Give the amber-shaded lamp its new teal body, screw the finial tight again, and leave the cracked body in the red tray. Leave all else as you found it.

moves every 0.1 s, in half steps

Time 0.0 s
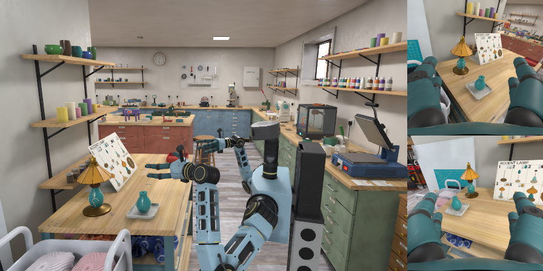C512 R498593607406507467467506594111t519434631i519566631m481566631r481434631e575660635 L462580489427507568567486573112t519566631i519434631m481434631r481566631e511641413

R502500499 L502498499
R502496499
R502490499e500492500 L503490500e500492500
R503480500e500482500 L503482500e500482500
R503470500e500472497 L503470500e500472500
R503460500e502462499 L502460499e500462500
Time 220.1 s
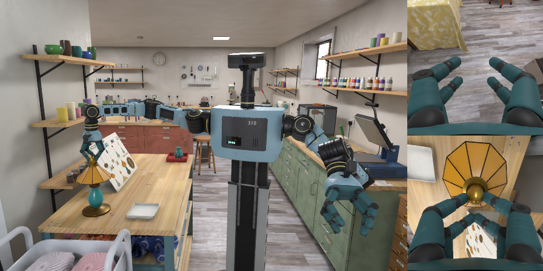C512 R369593554500600500400500493018t518484630i519518630m481504627r481494627e434540596 L586582388487558419401500517041t518529631i519471631m481471631r481529631e640589479

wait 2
Rt500515494i500478490m500486492r500514492
Rt500501499i500498499m500499499r500501499
Rt500498500i500502500m500502500r500498500
Rt500496500i500504500m500504500r500496500
Rt500491500i500509500m500514502r500488502
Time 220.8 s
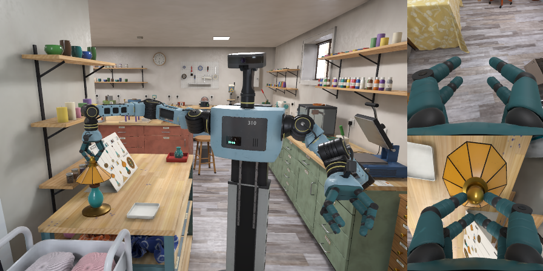C512 R369593554500600500400500491023t519481631i519521631m481506627r481491627e433540596 L586582388487558419401500517041t518529631i519471631m481471631r481529631e640589479

Rt500483500i500518500m500522503r500480503
Rt500487500i500512500m500522503r500480503
Rt500493500i500506500m500516502r500485502
Rm500509501r500491501
Rm500505501
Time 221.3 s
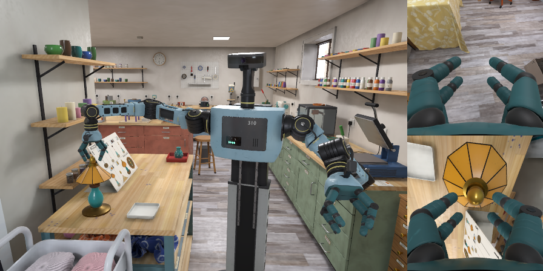C512 R369593554500600500400500491051t519466631i519534631m481530630r481470631e433540596 L586582388487558419401500517041t518529631i519471631m481471631r481529631e640589479

hold
R503496500
R501490502m500501500r500499500
R502480503
R503464500
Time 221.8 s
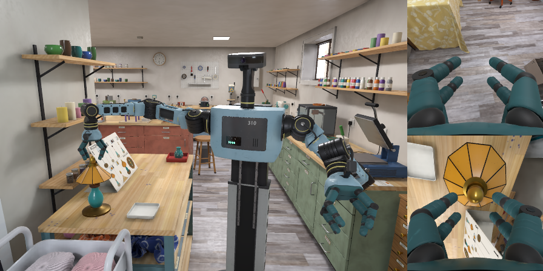C512 R369591554500600500400500491050t519466631i519533631m481533631r481468631e433540596 L586582388487558419401500517041t518529631i519471631m481471631r481529631e640589479

R504446492
R506436477499498506500
R509442450496494512500
R514452422493490522500
R518460397492488530500
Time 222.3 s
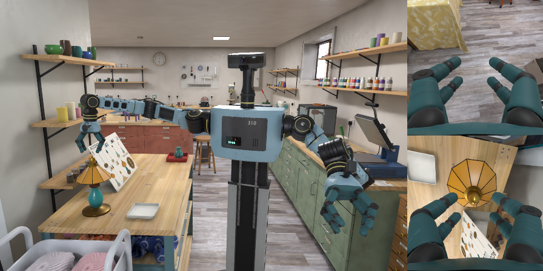C512 R370580545492600498401492487050t519466631i519533631m481533631r481467631e432540594 L586582388487558419401500517041t518529631i519471631m481471631r481529631e640589479

R519464384489486537500
R520466379489484540500
R519470384487482541500
R517472392487482541500
R514478402485482542500
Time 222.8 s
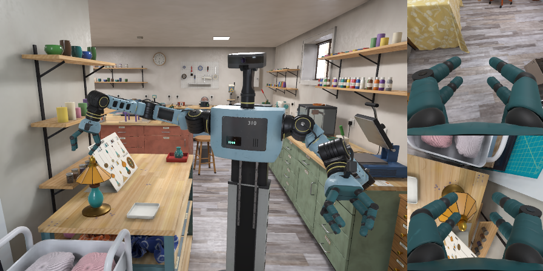C512 R373574520465593489409464478050t519466631i519533631m481533631r481467631e430541591 L586582388487558419401500517041t518529631i519471631m481471631r481529631e640589479

R511482412485482542500
R509486423485482542500
R506490432488482542500
R503496442488480542500
R499502450488480542500
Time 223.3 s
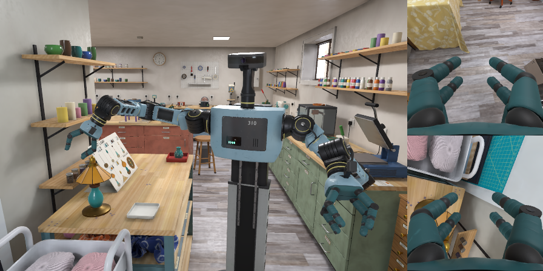C512 R373571504442577475428436472050t519466631i519533631m481533631r481467631e430541589 L586582388487558419401500517041t518529631i519471631m481471631r481529631e640589479

R496504459487482541500
R494508467488482538500
R495508479489484532500
R498508487493488525500
R498506494494492516500
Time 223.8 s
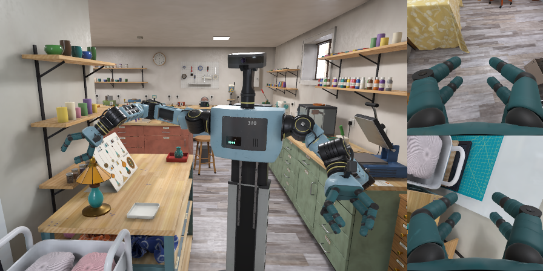C512 R372572498429559463449420470050t519466631i519533631m481533631r481467631e431540592 L586582388487558419401500517041t518529631i519471631m481471631r481529631e640589479

R500502497
hold
hold
hold
hold
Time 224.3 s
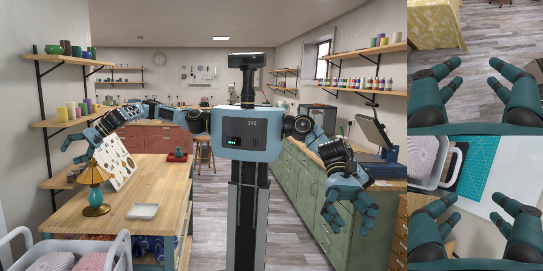C512 R371573497428557462451418470050t519466631i519533631m481533631r481467631e432540593 L586582388487558419401500517041t518529631i519471631m481471631r481529631e640589479

hold
hold
hold
hold
hold
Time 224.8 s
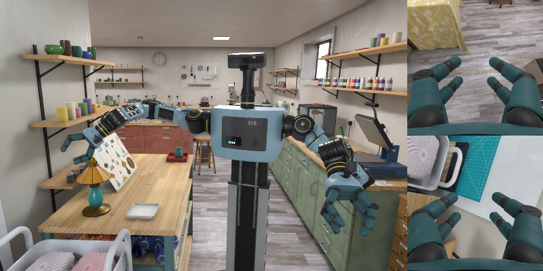C512 R371573497428557462451418470050t519466631i519533631m481533631r481467631e432540593 L586582388487558419401500517041t518529631i519471631m481471631r481529631e640589479

done
